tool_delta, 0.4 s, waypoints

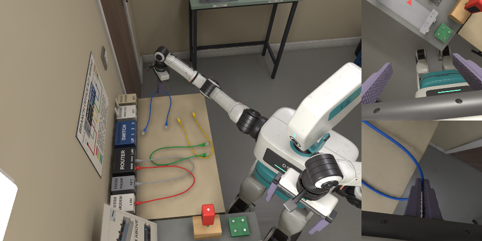R -165 1160 1105, -13 99 -6, -41 0 91, 4. L 286 816 283, 0 100 0, -73 0 69, 128. Base. Camera 2075, -3 79 61, 100 4 0

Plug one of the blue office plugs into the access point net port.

R498500500500500499496 L500500500 B500500500
